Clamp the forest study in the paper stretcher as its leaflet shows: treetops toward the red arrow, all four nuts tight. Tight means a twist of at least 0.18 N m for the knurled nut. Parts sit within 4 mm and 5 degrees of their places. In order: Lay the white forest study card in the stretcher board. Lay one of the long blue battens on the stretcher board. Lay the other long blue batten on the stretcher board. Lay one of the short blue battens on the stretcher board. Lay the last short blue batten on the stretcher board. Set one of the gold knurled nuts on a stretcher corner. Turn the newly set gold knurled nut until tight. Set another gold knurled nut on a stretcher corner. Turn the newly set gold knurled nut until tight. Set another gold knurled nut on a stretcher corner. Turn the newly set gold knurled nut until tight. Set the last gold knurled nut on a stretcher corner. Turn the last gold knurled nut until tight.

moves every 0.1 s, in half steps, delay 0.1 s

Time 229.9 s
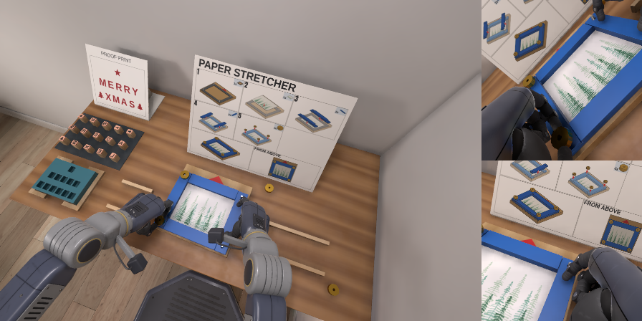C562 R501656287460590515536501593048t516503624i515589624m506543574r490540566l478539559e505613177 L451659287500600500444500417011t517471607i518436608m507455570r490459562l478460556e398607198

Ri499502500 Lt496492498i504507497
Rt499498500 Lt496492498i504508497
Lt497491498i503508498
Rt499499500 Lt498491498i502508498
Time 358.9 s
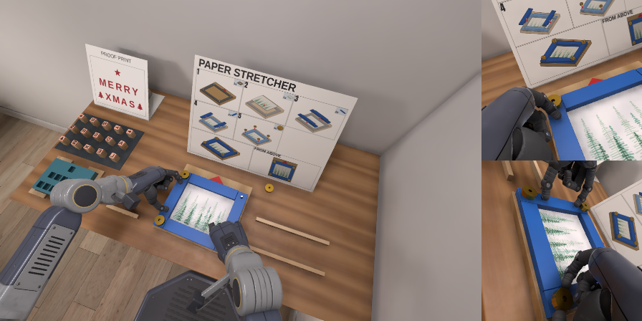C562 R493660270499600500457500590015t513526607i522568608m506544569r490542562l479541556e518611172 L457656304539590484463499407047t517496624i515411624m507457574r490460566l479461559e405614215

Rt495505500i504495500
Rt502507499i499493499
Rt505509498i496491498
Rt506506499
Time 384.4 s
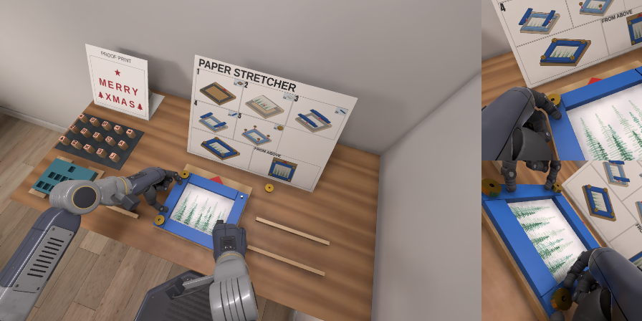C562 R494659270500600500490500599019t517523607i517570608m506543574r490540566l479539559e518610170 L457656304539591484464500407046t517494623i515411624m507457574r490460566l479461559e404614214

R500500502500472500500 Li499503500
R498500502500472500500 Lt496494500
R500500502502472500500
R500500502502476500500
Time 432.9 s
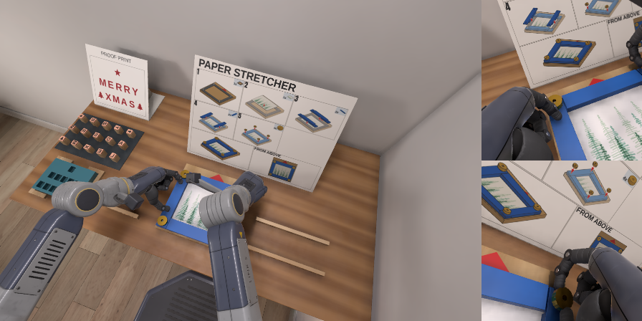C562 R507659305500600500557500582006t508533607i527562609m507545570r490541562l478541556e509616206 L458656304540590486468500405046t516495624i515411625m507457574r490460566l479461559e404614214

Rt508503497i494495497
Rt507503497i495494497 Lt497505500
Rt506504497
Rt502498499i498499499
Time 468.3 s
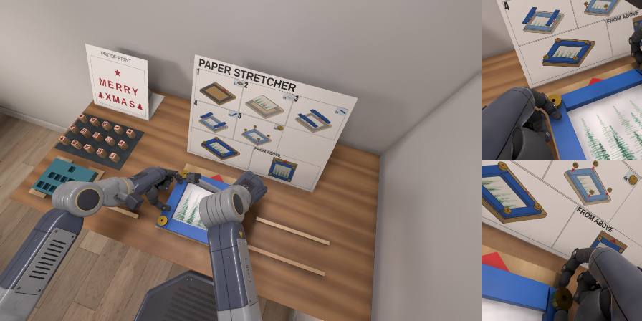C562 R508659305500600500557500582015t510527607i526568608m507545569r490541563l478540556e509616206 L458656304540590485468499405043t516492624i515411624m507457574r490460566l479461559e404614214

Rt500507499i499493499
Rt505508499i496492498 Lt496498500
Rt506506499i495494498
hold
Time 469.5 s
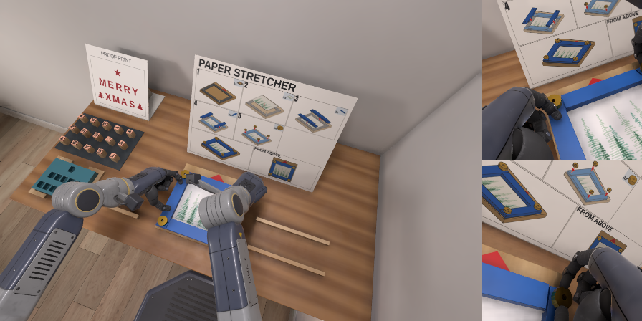C562 R507659305500600500556500583010t515531607i520566609m507545569r490541563l478540556e509616206 L458656304540590486468500405043t516492623i515411624m507457574r490460566l479461559e404614214

Rt503497499i499502499 Lt496499500i499503500
Rt502496500i499504500
Rt499497500i501503500
Rt493499500i506501500 Lt496499500i499502500
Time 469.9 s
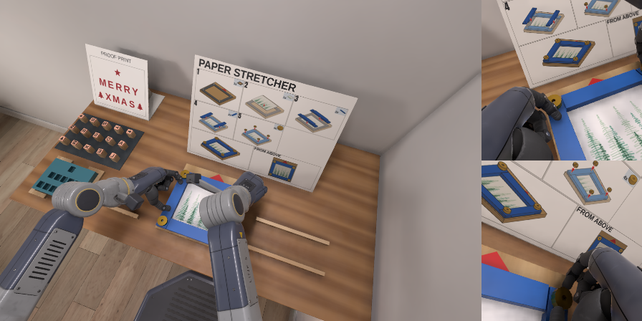C562 R508659305500600500557500582014t519527606i518568608m507545569r490541563l478540556e509616206 L458656304540590486468499405043t516492623i515411624m507457574r490460566l479461559e404614214

Rt487502500i511498500
Rt486504500i513495500
Rt491505500i508495500
Rt498506500i502494499
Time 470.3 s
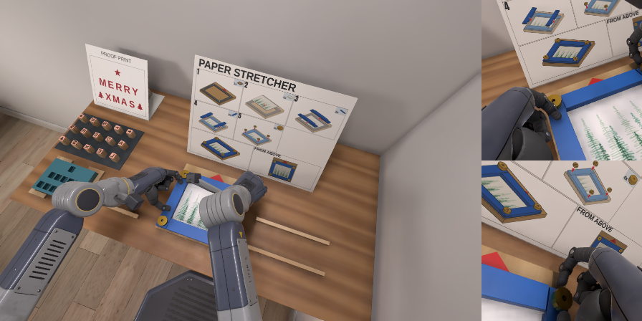C562 R508659305500600500557500582013t507528606i528567608m507545569r490541563l478540556e509616206 L458656304540590486468499405044t516492623i515411624m507457574r490460566l479461559e404614214

Rt503508499i496492498
Rt505508499i495492498 Li499502501
Rt506505499
Rt506504498i496496498 Lt496500500
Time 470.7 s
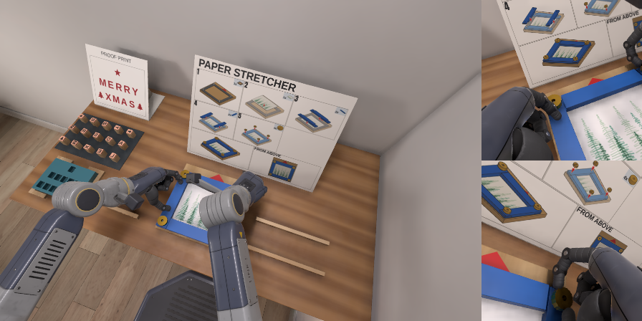C562 R508659305500600500557500582004t505533607i530561608m507545569r490541563l478540556e509616206 L458656304540590486468499405044t516492623i515411624m507457574r490460566l479461559e404614214

Rt507503498i495496498
Rt507503497i494497497
Rt509503497i494496497
Rt509503497i493496497 Li499501500
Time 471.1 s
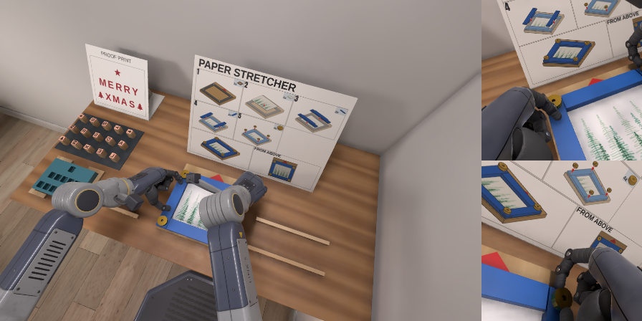C562 R508659305500600500557500583006t508533607i527563609m507545569r490541563l478540556e509616206 L458656304541590486468500405043t516492623i515411624m507457574r490460566l479461559e404613213

Rt509503497i494495497
R500500502t508503497
Rt506504497
Rt504497500i499501500
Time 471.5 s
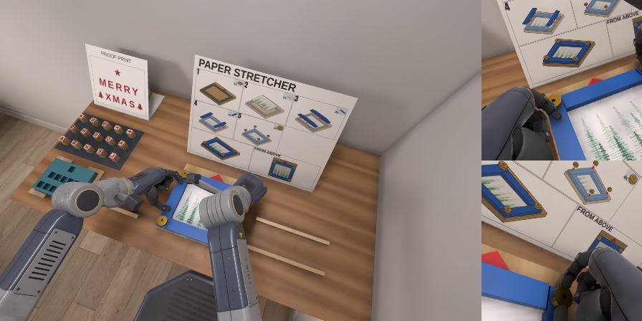C562 R508660305500600500556500583009t516531607i519566608m507545569r490541563l478540556e509616206 L458656304540590486468500405043t516492623i515411624m507457574r490460566l479461559e404614214

Rt503496500i499504500
Rt501496500
Rt495498499i503502499
Rt489500500i509499500
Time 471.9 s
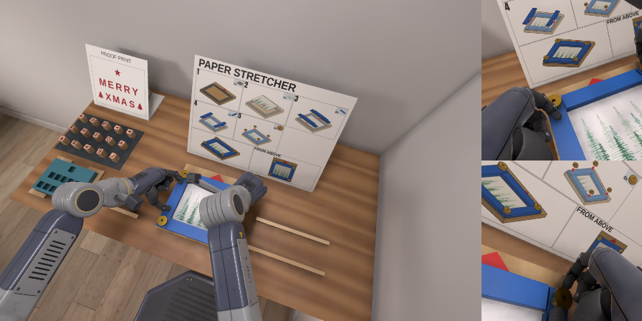C562 R508659305500600500557500582015t519527607i517569608m507545569r490541563l478540556e509616206 L458656304540590486468500405043t516492623i515411624m507457574r490460566l479461559e404614213

Rt486503500i513496500
Rt488504500i510495500 Li499500500
Rt495505499i504494499 Lt496501501
Rt502507499i499493498
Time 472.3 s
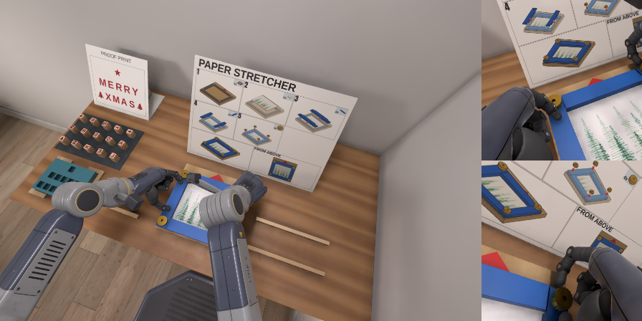C562 R508659305500600500557500582012t505528606i530566608m507545569r490541563l478540556e509616206 L458656304540590486468500405043t516492623i515411624m507457574r490460566l479461559e404614213

Rt505509499i496492498
Rt506506500
Rt505504499i496496499
Rt506503498i495496498 Lt495502500
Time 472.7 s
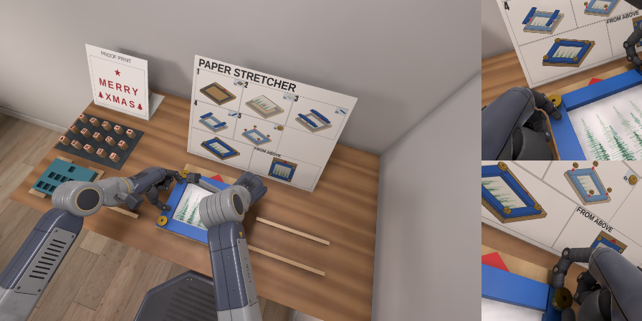C562 R508659305500600500557500582004t505533607i530561608m507545569r490541563l478540556e509616206 L458656304540590485468499405043t516492624i515411624m507457574r490460566l479461559e404614214

Rt507503498i495496498 Lt495503499
Rt508503498i494496497
Rt509503498i493496497 Lt495504499
Rt510503497i493495497
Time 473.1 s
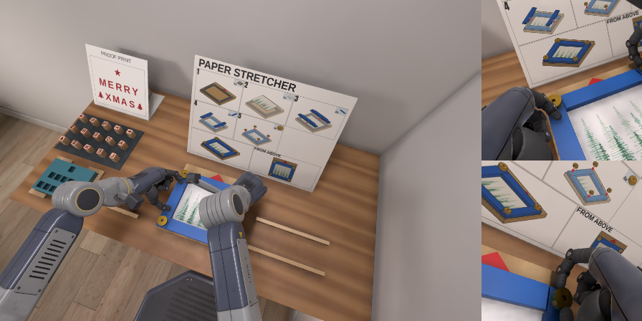C562 R507659305500600500556500583007t508533607i526564609m507545569r490541563l478540556e509616206 L458656304540590486468499405043t516492624i515411624m507457574r490460566l479461559e404614214

Rt510503497i495494497
Lt495504500
Rt504504497 Li499499500
Rt502501498i499498498 Lt495504500
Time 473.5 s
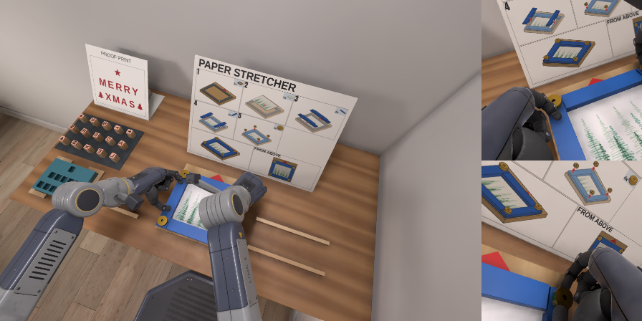C562 R507659305500600500556500583010t517530607i518566609m507545569r490541563l478540556e509616206 L458656304540590486468500405044t516493623i515411624m507457574r490460566l479461559e404614214

Rt502497499i499503499
Rt502496500i499504500
hold
Rt500498500 Lt495505500
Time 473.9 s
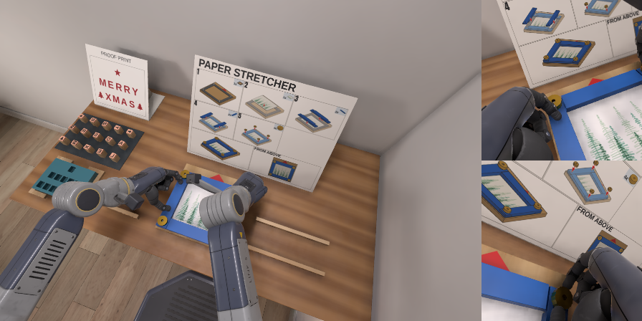C562 R508660305500600500557500582014t519527606i517568608m507545569r490541563l478540556e509616206 L458656304540590486468499405044t516493623i515412624m507457574r490460566l479461559e404614214

Rt499500500i501501500 Li499498500
hold
Rt500499500i499500500m500500501
Rt499498500m500499504r500500502l500500501
Ri499500500m500499504l501499503
Rt498498500m500499504r500500502 Lt495506500i499497500
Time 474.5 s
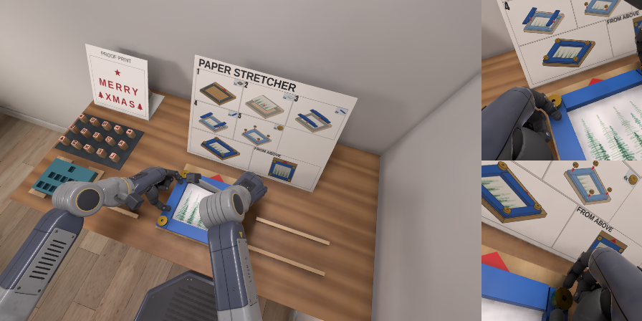C562 R508659305500600500557500582017t518525606i517570608m507544572r490540564l478540557e509616206 L458656304540590486468499405044t516493624i515412624m507457574r490460566l479461559e404614214

Ri500501499r500500502
R500498500
Ri500501500
hold
Rt500503500i500497500 Lt494507499
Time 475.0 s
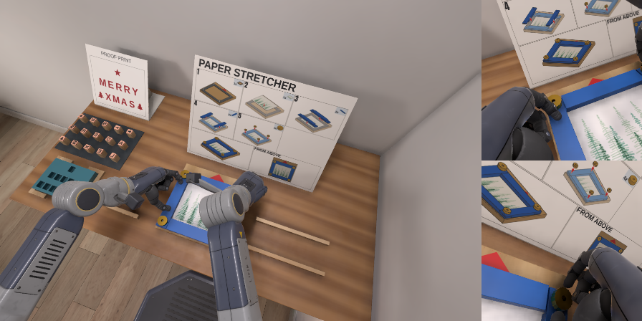C562 R508659305500600500557500582019t517523606i517571607m507543575r490540566l479539559e509616206 L458656304540590485468499405044t516493624i515412624m507457574r490460566l479461559e404614214

Rt501511500i501489500
Rt501504500i501496499m500500499 Lt494508499i499496500
Rt500499500i500499500 Lt495508499
R500500500t500502498i501494497r500500499
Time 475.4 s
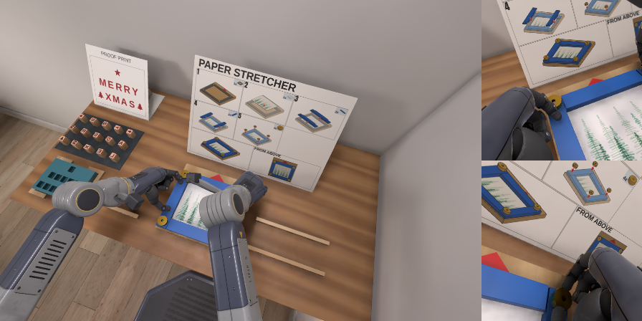C562 R508659305500600500557500582012t517528607i517566608m507543574r490540566l479539559e509616206 L458656304540590486468499405045t516494623i515412624m507457574r490460566l479461559e404614214

Rt501511495i502487494m500500497r500500497l500500498 Lt496508499
Rt502518492i504481490
R500500500500512498500m500500497r500500497l500500497
R500500500500524498500t502519492i504480490m500500497r500500497 Li499496500
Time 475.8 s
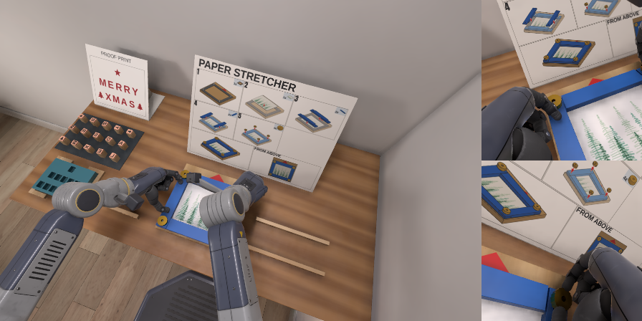C562 R508659306500600500558500582011t517528606i518564607m507544571r490540563l479539558e509616207 L458656304540590486468500405049t516498623i515411624m507457574r490460566l479461559e404613213

R500500498500530500500m500500497l501501498 Lt496504500i499496500
R500500498500534500500t504519491i504480489m500500497r500500497l501501498 Lt496503500
R500502498500534500500m500500497l500501498 Lt496501500
R500502498500532500500i504480488m500500497r500500497l500500498 Lt495501500
